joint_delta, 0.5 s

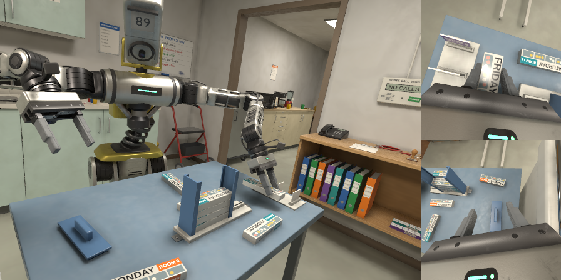R joints 120 89 -109 130 -94 55 16, 431 -279 1067, 62 33 -72, 47 -88 0, 66. L joints 90 60 -109 107 -132 58 75, 531 308 899, 56 12 -82, 21 -98 0, 41. Torso joints 416. Base. Camera 989 -334 1232, -77 59 -24, 57 81 13

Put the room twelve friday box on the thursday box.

R498500499500498498500500 L639442533528626684570493 T501 B500500500
